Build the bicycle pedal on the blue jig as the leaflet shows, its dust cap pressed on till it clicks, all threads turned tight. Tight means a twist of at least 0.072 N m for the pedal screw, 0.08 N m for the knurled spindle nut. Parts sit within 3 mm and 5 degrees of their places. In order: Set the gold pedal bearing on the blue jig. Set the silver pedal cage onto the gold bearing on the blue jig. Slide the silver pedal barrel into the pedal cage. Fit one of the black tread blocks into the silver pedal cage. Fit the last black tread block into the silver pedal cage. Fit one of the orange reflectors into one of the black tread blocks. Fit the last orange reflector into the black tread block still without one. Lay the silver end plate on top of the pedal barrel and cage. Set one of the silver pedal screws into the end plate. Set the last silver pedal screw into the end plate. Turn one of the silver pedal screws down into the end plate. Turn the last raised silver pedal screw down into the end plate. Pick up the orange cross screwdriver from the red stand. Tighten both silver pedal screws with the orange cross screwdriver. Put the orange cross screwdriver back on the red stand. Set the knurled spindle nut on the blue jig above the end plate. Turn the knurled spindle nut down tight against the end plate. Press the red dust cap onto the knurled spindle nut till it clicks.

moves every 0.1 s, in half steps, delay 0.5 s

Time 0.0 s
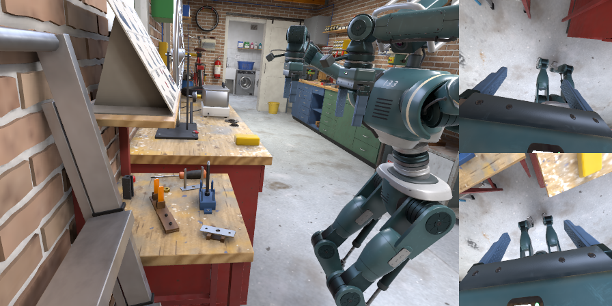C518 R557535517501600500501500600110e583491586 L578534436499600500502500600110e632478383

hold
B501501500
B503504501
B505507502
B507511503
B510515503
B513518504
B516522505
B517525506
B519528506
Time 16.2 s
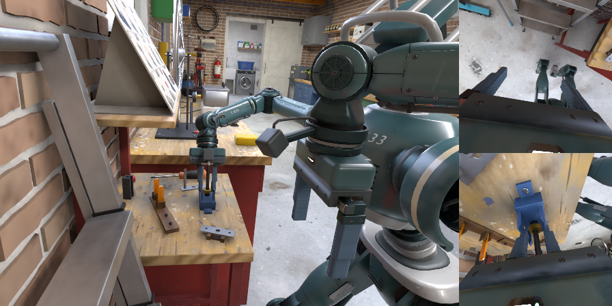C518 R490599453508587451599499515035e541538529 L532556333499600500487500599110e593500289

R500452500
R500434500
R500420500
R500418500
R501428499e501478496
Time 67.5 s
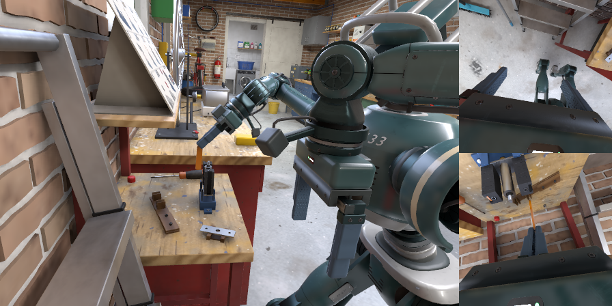C518 R485561446432571481520494402003e545524528 L532556333499600500487500599110e593500289

hold
R501502499
R500506497
R500510497500498500500
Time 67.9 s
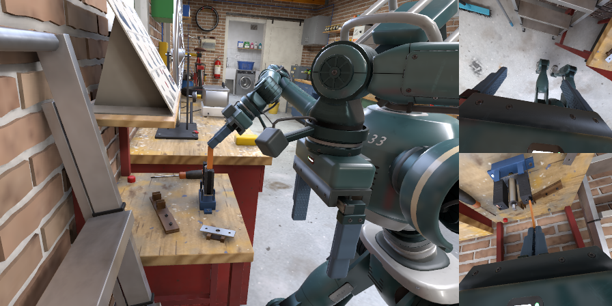C518 R491561445433574490514500401003e542517524 L532556333499600500487500599110e593500289

R500512500
R500510500
R500508500499500499500
hold
R500502500
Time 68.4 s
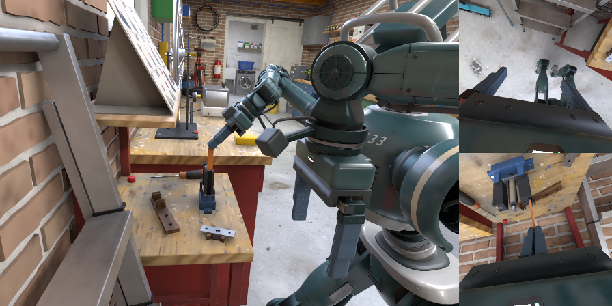C518 R491562445433574490515500401003e542517524 L532556333499600500487500599110e593500289

hold
R500500500
R500502500500500500509
R500510500
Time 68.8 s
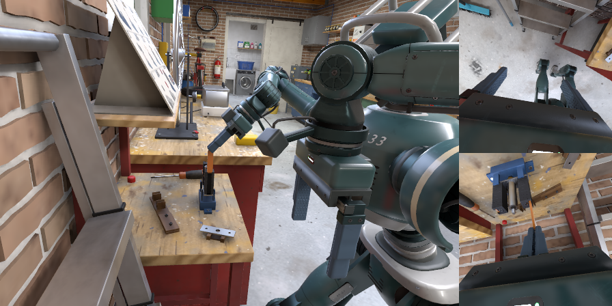C518 R491564445434574489515499401003e542518524 L532556333499600500487500599110e593500289

R500522500
R500532500
R500538500500500500509
R500542500
R500540500e492510500
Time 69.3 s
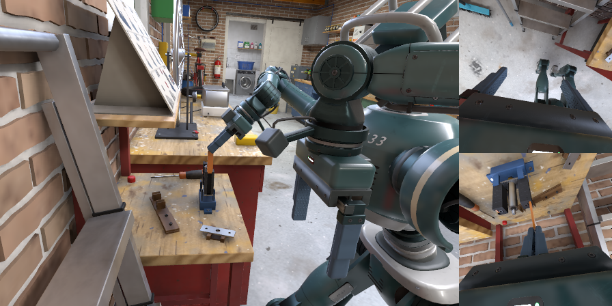C518 R491564445434574489515499401003e542518524 L532556333499600500487500599110e593500289

R500530500e493504496
R500520500
R500510500
hold
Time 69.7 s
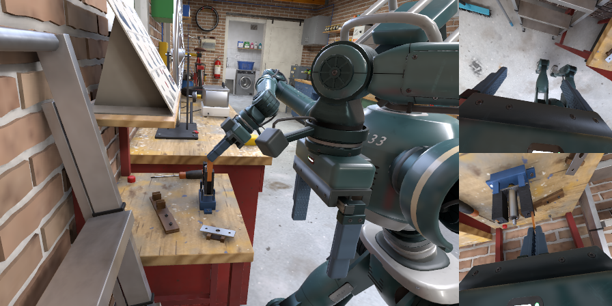C518 R491572445434574489515499401004e540520524 L532556333499600500487500599110e593500289

R500500500
hold
R500500500500500500512
hold
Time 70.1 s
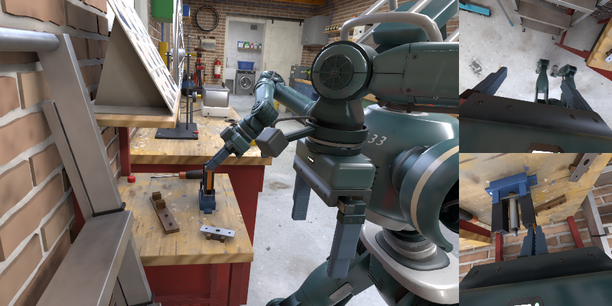C518 R491577445434574489515499401004e538522523 L532556333499600500487500599110e593500289

hold
hold
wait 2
R499494499500502497500
R499488496500504492528
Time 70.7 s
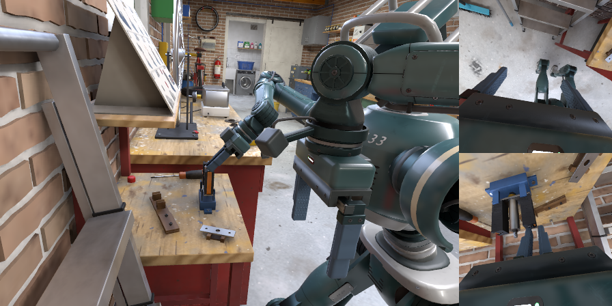C518 R491578445434574489515499401016e538522523 L532556333499600500487500599110e593500289

R502488479500508486500
R506496460499512482500
R512510438499518479500
R521524424497520477500e436462400
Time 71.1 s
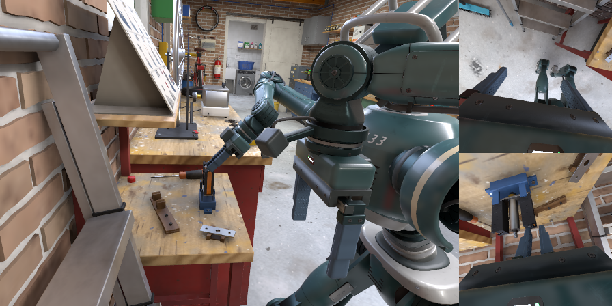C518 R491578445434575489515499401016e538522523 L532556333499600500487500599110e593500289

R524542421497522477500
R524556427499520479500
R522568431500520480500
R521572438500518483500
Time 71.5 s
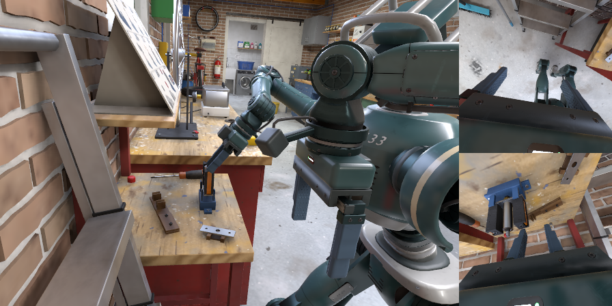C518 R492576439442581494508498400041e533518517 L532556333499600500487500599110e593500289

R515572452500516486500e464530426
R512566466502512487500e474530442
R506550480502508490500e482526464
R503532492500504494500
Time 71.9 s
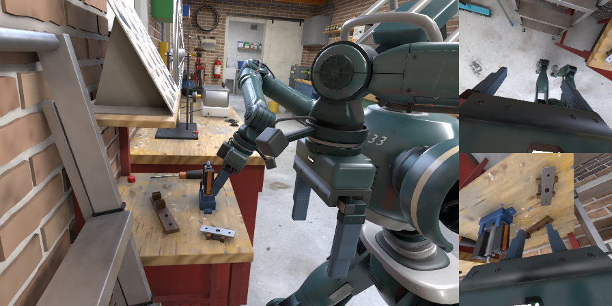C518 R497586423456590502491497400044e520513496 L532556333499600500487500599110e593500289

R501516499
hold
R500498500500500500500
hold
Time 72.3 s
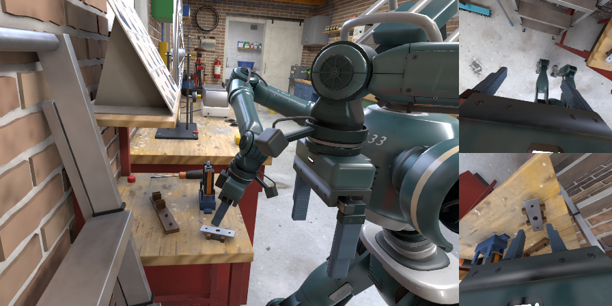C518 R500600413466594508480501402044e511519479 L532556333499600500487500599110e593500289

R500500500
R499510501
R499518501500502500500
R500520500
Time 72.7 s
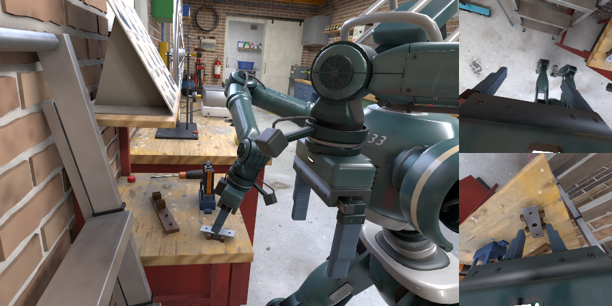C518 R500603413468594508479501402044e510522477 L532556333499600500487500599110e593500289

R500518500
R500512500
hold
hold
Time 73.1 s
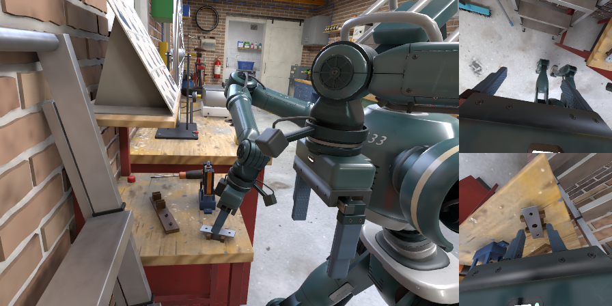C518 R500605413468594508478501402044e510522477 L532556333499600500487500599110e593500289

R500500500500500500480
hold
hold
hold
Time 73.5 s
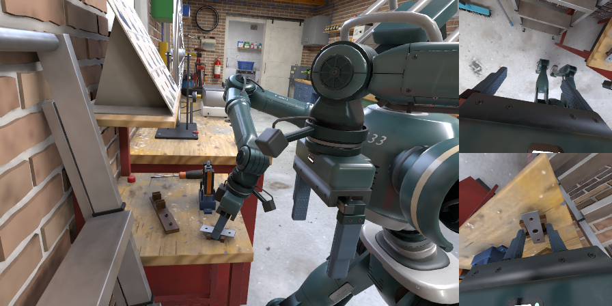C518 R500608413468594508478501403044e509525476 L532556333499600500487500599110e593500289

hold
hold
R499490501500494500500
R499476504500488497500
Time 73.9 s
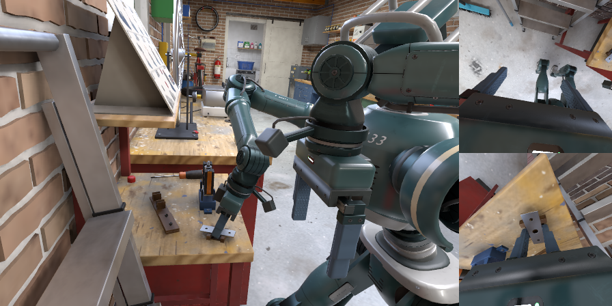C518 R500608413468594508478501403028e509525476 L532556333499600500487500599110e593500289

R497460514502472493500
R493450527504456490500
R491446539504446487500
R488444548504440487500
R487446549503436489500e541490583
R488446551502434490500
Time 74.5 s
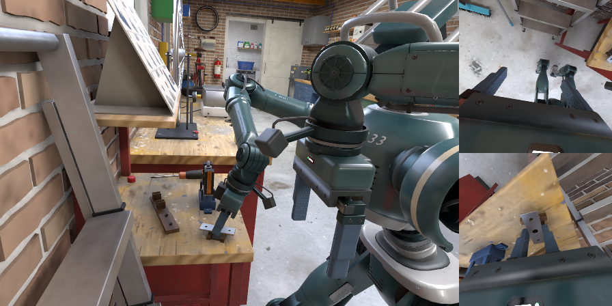C518 R500606413468595507482501402028e510524478 L532556333499600500487500599110e593500289

R488446548502434493500
R488448548500436494500
R487452546497434494500
R488456545494434497500
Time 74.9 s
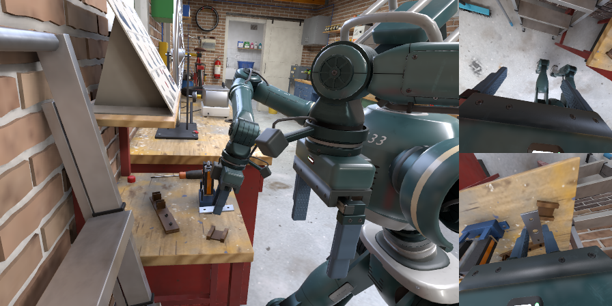C518 R498594421475597498520503402028e516520494 L532556333499600500487499599110e593500289

R488462548494434500500
R489468552493434501500e533516540
R489478555490434501500
R488488556489438503500
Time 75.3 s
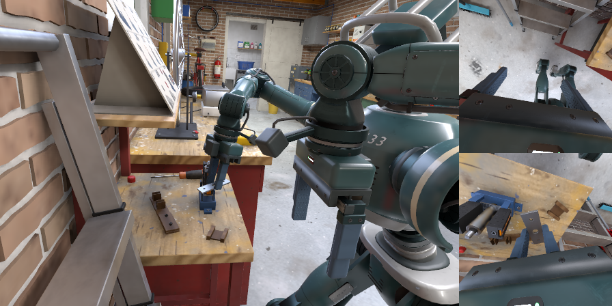C518 R495583431485598488563501422028e524521509 L532556333499600500487499599110e593500289

R489498552489442506500
R491502542489448506500
R494504528491460506500
R497506514494476503500
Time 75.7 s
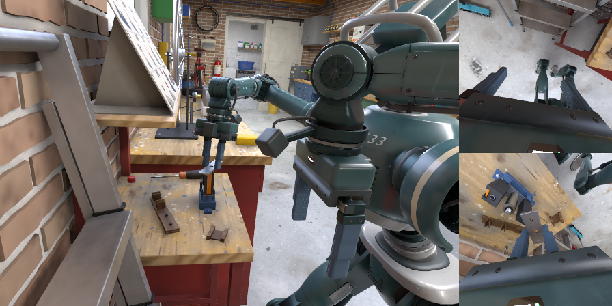C518 R493574442494597478592497461028e532525519 L532556333499600500487499599110e593500289

R499504504499490501500
hold
hold
R500502500
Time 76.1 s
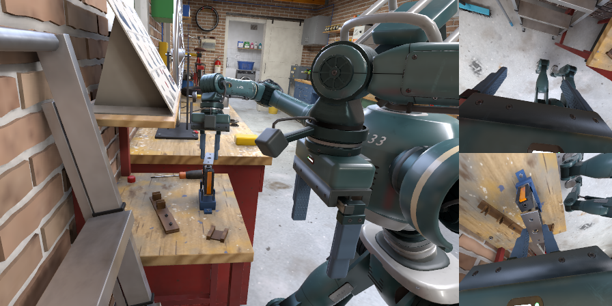C518 R490573452503595468600498503028e537531526 L532556333499600500487500599110e593500289

R500508500
R501512499
R501512499
R500514500
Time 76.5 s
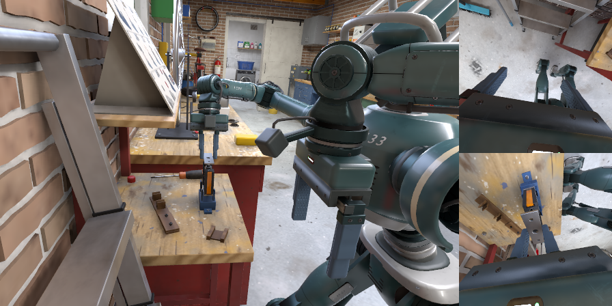C518 R490574454505594466599500514028e538533526 L532556333499600500487500599110e593500289

R499518501
R500518500
R500514500
hold
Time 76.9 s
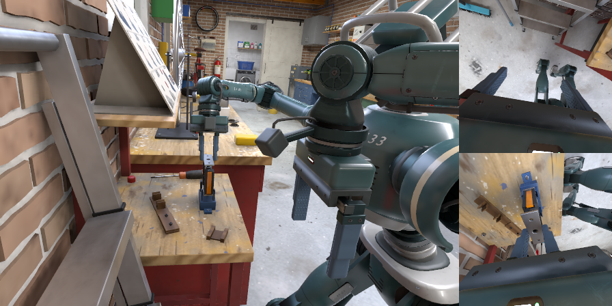C518 R490575454505594466599499514028e538533527 L532556333499600500487500599110e593500289

hold
R500500500
hold
R500500500500500500512
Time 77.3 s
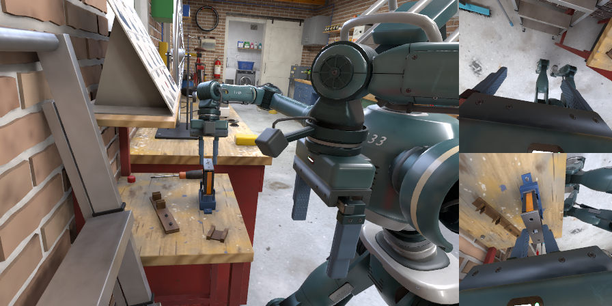C518 R490579454505594466599499514028e538534527 L532556333499600500487500599110e593500289

hold
hold
hold
hold
hold
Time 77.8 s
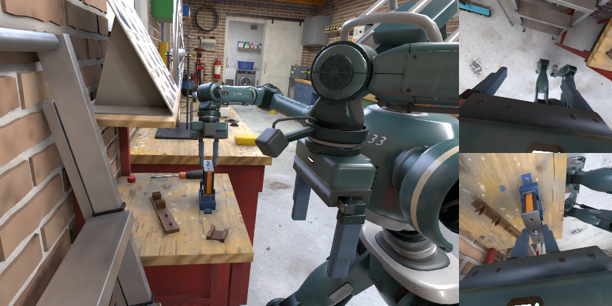C518 R490580454505594466599500514029e538535527 L532556333499600500487500599110e593500289

R500488500
R500474500
R499468499503498503500
R496470493507494507500
R485480479520486517500e475470474
R474490461529480527500e458458454
